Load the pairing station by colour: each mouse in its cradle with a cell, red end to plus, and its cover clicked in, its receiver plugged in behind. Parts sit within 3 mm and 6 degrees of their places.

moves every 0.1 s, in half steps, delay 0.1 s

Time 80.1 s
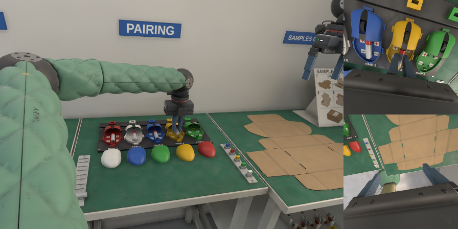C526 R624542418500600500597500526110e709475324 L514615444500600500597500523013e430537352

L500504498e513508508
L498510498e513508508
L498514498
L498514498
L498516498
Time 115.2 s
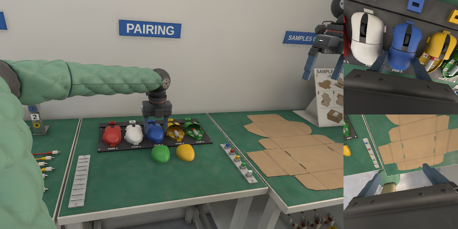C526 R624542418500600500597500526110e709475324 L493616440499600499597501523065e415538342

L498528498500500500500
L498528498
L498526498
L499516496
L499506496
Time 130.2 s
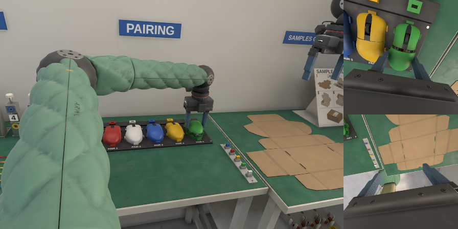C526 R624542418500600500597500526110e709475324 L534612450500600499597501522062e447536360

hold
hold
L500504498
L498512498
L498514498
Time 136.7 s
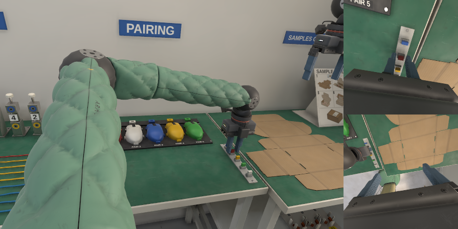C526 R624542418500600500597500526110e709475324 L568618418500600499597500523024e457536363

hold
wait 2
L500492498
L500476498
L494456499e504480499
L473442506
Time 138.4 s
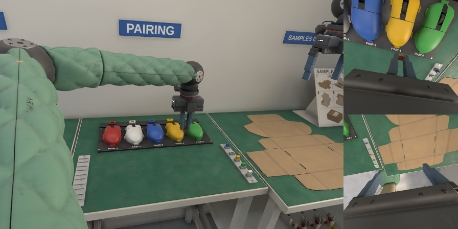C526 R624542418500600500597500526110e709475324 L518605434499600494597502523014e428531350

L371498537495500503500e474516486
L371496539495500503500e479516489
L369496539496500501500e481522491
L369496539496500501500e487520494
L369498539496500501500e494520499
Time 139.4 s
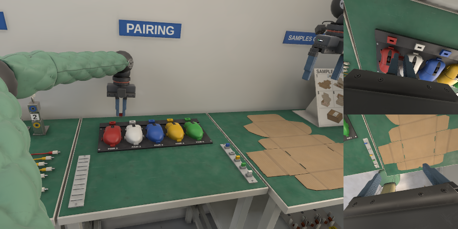C526 R624542418500600500597500526110e709475324 L452606455498599485597505523014e415537342

L475528504
L494516499
L498504498
hold
hold
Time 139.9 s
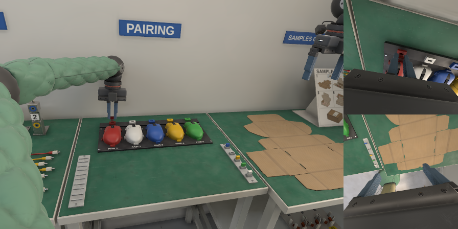C526 R624542418500600500597500526110e710475324 L445612457497599485597506523014e415540342

L499502496498500500500
L499506496
L500506498
L500502500
L502500500
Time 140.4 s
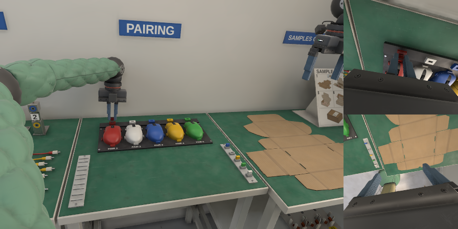C526 R624542418500600500597500526110e709475324 L445613457497599484597506523014e415541343

L502500500502500500500
L500502498512500498500
L499502496521500495500
L497506493521500495500
L499508494517500496500
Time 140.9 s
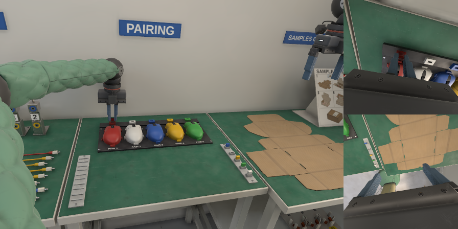C526 R624542418500600500597500526110e709475324 L445614457499600493597503523014e412541340

hold
hold
L500496498
L500496498500500498500
L498496498500500498511
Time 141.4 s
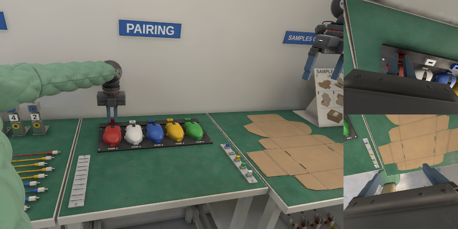C526 R624542418500600500597500526110e710475324 L445616457499600499597501523014e408542337

hold
hold
hold
hold
L498486498
L499476496e513496510
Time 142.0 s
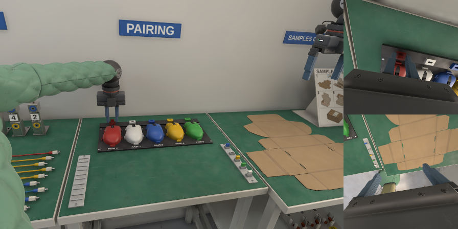C526 R624542418500600500597500526110e710475324 L445615457500600499597500523025e408542337

L493476495e509494505
L487484494e509498507
L479494495
L477502494
L483514493
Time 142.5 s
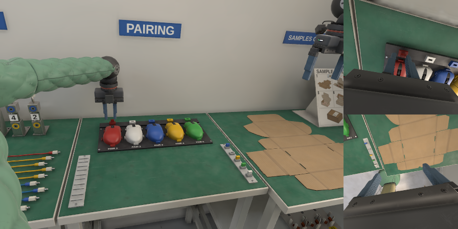C526 R624542418500600500597500526110e709475324 L443612456500600499597500523025e407540335

L495520495
L499524496
L498532498
L498534498
L498528498
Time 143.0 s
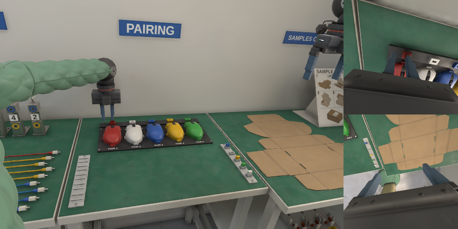C526 R624542417500600500597500526110e709475324 L441613456501600500597499523025e406541335

L499516496
L499504496
L499500496
hold
hold
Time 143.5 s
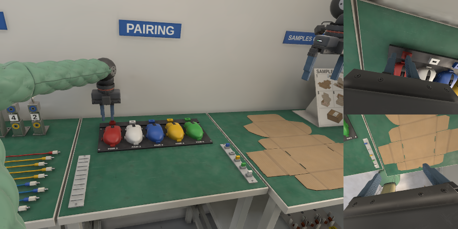C526 R624543418500600500597500526110e709475324 L441613456501600499597499523025e406542335

L511488492
L527476484e511486508
L562470467
L590474451
L610486440
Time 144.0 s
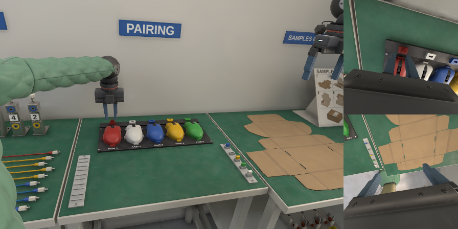C526 R624542418500600500597500526110e710475324 L447610453500600499597500523025e405538334

L616492439e513492510
L618498439e518492515
L618498439e522492517
L614500438
L618498439
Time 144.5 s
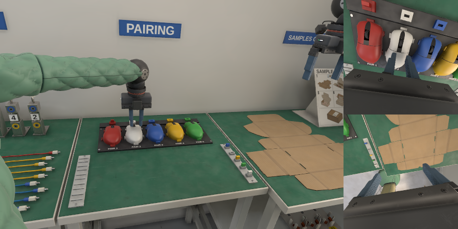C526 R624542418500600500597500526110e709475324 L476609438500600499597500523025e406534334

L616496439
L619496437e540496532
L619496437e545492535
L616498439e551492538
L614498440500500500500
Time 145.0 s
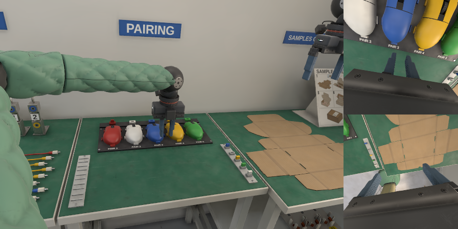C526 R624542418500600500597500526110e709475324 L507609423500600499597500523025e413531340

L616498439
L614496440
L614498438500500498500e568500543
L616498439e574498544
L617498437e582500545
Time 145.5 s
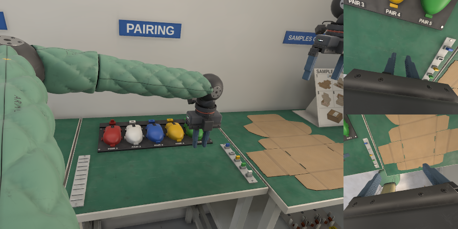C526 R624542418500600500597500526110e709475324 L533609410500600499597501523025e427529349

L616498439e585504543
L614500440e589506542
L603504447e583508537
L586510452
L560518465
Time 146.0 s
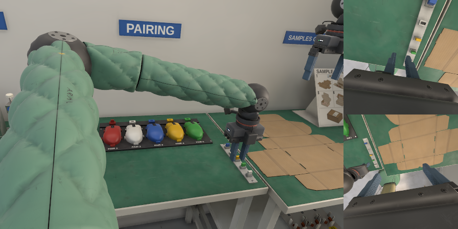C526 R624542418500600500597500526110e709475324 L563609395500600499597500523025e447527359

L529518482
L509512491
hold
hold
hold
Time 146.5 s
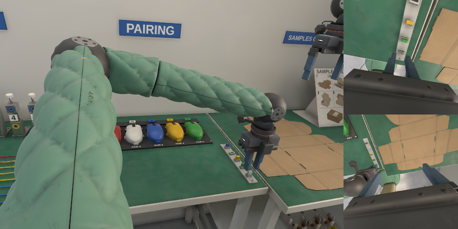C526 R624542418500600500597500526110e709475324 L574613389500600499597500523025e454530362

L500508500
L500520500
L500524498
L498518498502500500500
L498510498
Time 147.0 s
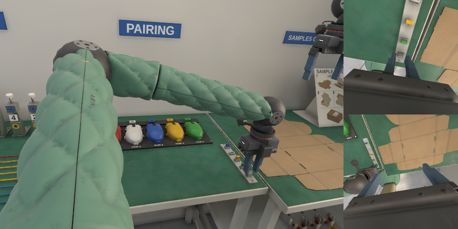C526 R624542418500600500597500526110e709475324 L575617389500600499597500523025e455532362

hold
hold
hold
L498498498500500500475
hold
hold
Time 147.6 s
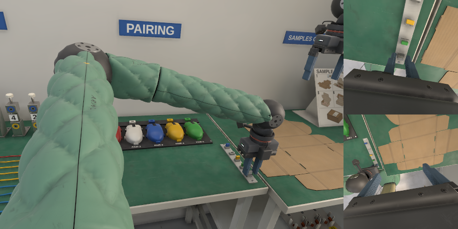C526 R624542418500600500597500526110e709475324 L575618389500600500597500523025e455533362

hold
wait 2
L500486498
L500466498
L487446506e491476493
L462436523
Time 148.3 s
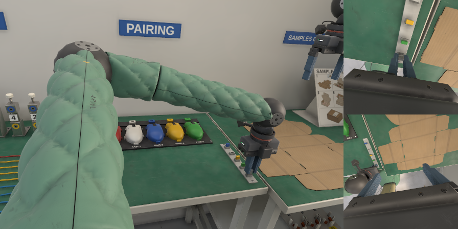C526 R624542418500600500597500526110e709475324 L575617389500600500597500523014e455531362

L433444542498500500500
L406466561
L388486572496500501500e435512476
L383496575496500501500e441514477
L383496578496500501500e447516478
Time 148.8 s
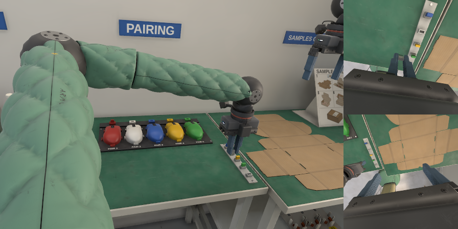C526 R624542418500600500597500526110e709475324 L560606399500600499597500523014e441528356

L383498576496500501500e453518479
L386496572496500501500
L386496574496500501500
L384498576496500501500
L385498576496500501500e483520493
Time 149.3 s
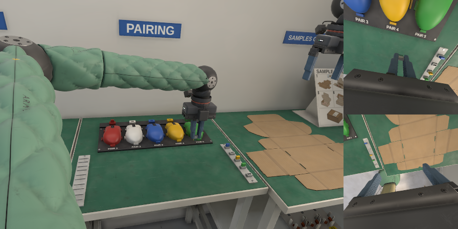C526 R624542418500600500597500526110e709475324 L528605421499600493597502523014e427531349

L384496574495500503500e490514497
L383496576495500503500e496514499
L386498574496500501500e503516505
L385498576496500501500
L382498575496500501500
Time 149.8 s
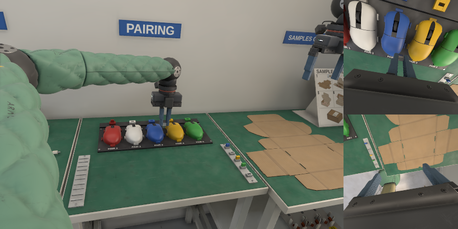C526 R624542418500600500597500526110e709475324 L498606440498599488597504523014e422533347

L386498574498500502500
L395504567498500502500e531526523
L408516559e538526528
L433526543500500502500
L464530523
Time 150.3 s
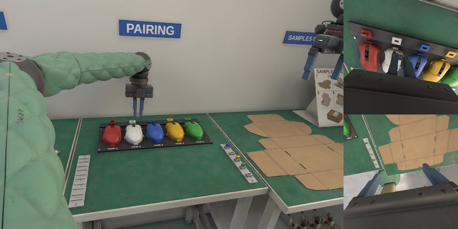C526 R624542418500600500597500526110e709475324 L470607459498599485597505523014e425538349

L489522506
hold
L501500496
hold
hold
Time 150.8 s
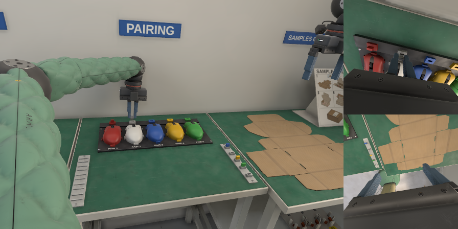C526 R624542418500600500597500526110e709475323 L466612462497599485597506523014e426541350

hold
L500502498
L501504496
L501506496
hold
L502502500
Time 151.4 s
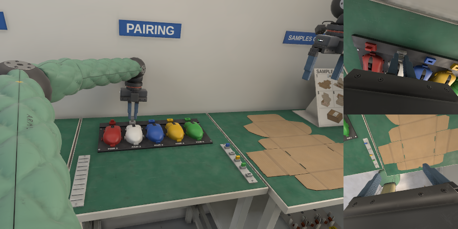C526 R624542418500600500597500526110e709475323 L466613462497599485597506523014e426541350

L504500503502500500500
L502502500512500498500
L499502496523500495500
L497506493523500495500
L497506493515500496500
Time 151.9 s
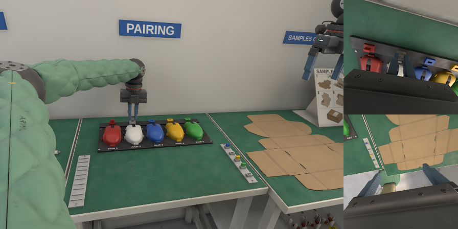C526 R624542418500600500597500526110e709475324 L466614462498600492597503523014e422542348

L501504496509500497500
hold
hold
L500498498500500500511
hold
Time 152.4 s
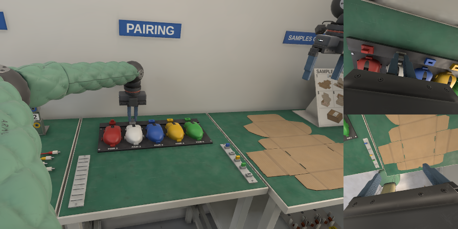C526 R624542418500600500597500526110e709475324 L466616462500600500597500523014e418542345

hold
hold
L496494497
L497484495
L497474495
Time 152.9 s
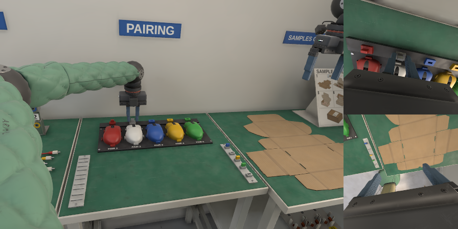C526 R624542418500600500597500526110e709475323 L466615462500600500597500523025e418542345

L493476495e513496510
L484486496e509498505
L479494495
L477502492
L485510494
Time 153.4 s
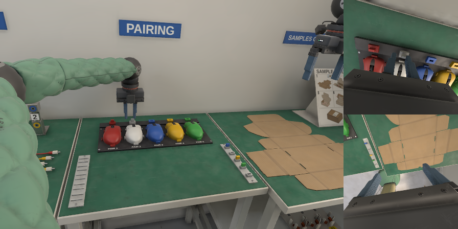C526 R624542418500600500597500526110e709476324 L463612461500600500597500523025e417540344

L493518495
L498524498
L498532498
L498532498
L498530498
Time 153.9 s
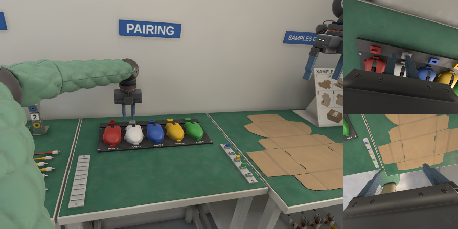C526 R624542417500600500597500526110e709475324 L462613461501600501597499523025e416541343

L498516498
L498504498
L498500498
hold
hold
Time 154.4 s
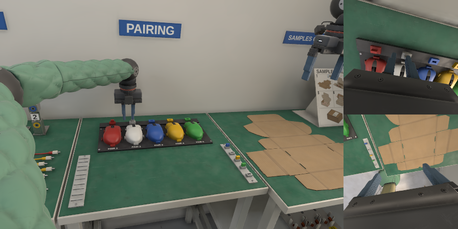C526 R624543418500600500597500526110e709475324 L462613461501600499597500523025e416542343

hold
L511488494
L528476488e518488513
L564470477e522482513
L598474466e528490518
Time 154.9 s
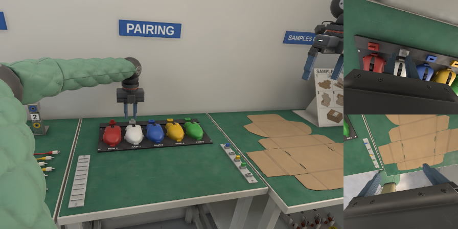C526 R624542418500600500597500526110e709475324 L466611460500600500597500523025e416540343

L620486457e533500523
L622494458e540500528
L622498458e546500531
L621498460e550500532
L626496456e552502532
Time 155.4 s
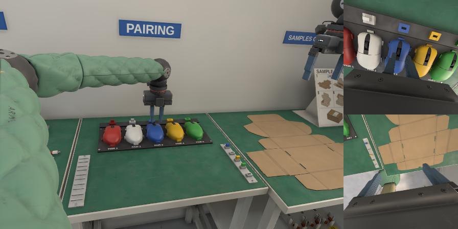C526 R624542418500600500597500526110e709475324 L496609450499600500597501523025e422536347

L626496456e561502538
L622498458e561504536
L624498458e567504536
L622498458e571506537
L622498458e574506535
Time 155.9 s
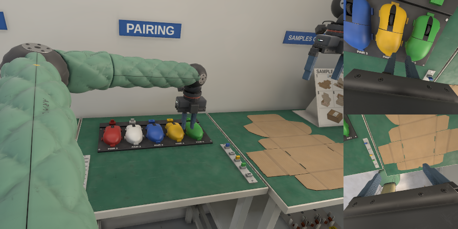C526 R624542418500600500597500526110e709475324 L528609440499600500597501523025e435533354

L626496456e581504537
L619498459e582510535
L613504460e580516532
L594512468e571518527
L562516477e554520520
